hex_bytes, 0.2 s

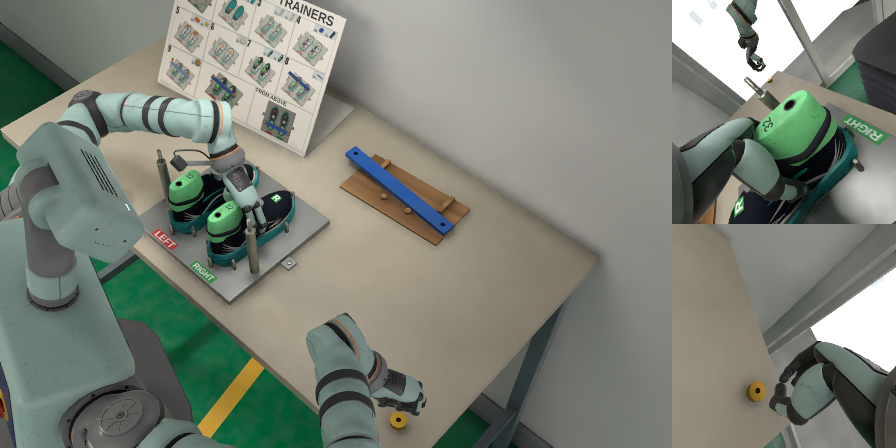R 105 1131 564, -1 100 0, 99 1 -17, 0, tips 15 31 90, 15 47 92, 5 36 62. L -165 1128 935, -6 100 -6, -71 0 70, 45, tips 11 -9 104, 17 -66 105, 3 -67 106. Base. Camera 1195, 1 77 64, 100 -1 0

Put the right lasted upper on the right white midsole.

800800800800800800FF88008008008008008008008008008018067EB800800800A0E812807809800800800800800800800800800
